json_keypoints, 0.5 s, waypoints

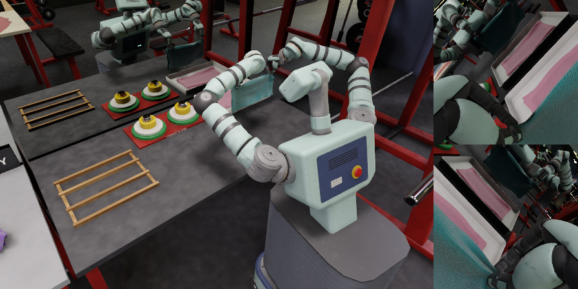R 660 -178 178, 15 2 -99, 98 14 15, 0, tips 14 30 104, 14 45 104, 6 38 53. L 628 42 178, 15 2 -99, -98 -14 -15, 0, tips 12 -32 103, 14 -44 104, 5 -38 53. Base. Camera -420 720 840, 68 -37 -63, -49 -87 -1
{"right": {"points": [641.8, -180.2, 296.9, 650.1, -179.0, 176.8, 669.7, -176.1, 179.8], "thumb": [13.5, 30.5, 103.6], "index": [14.2, 45.0, 104.1], "middle": [5.5, 37.7, 53.1]}, "left": {"points": [610.9, 38.9, 296.9, 618.6, 40.3, 176.8, 638.2, 43.1, 179.7], "thumb": [12.0, -32.3, 103.0], "index": [14.3, -44.2, 103.7], "middle": [5.5, -37.5, 53.1]}, "base": [0.0, 0.0, 0.000]}

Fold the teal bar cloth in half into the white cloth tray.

{"right": {"points": [671.0, -176.0, 295.5, 688.2, -173.0, 176.3, 707.5, -170.2, 180.9], "thumb": [18.3, 66.1, 82.2], "index": [21.1, 12.5, 80.8]}, "left": {"points": [638.3, 44.2, 295.5, 656.6, 46.3, 176.5, 675.8, 49.2, 181.2], "thumb": [18.2, -66.1, 82.5], "index": [21.4, -14.0, 82.1]}, "base": [0.0, 0.1, 0.000]}
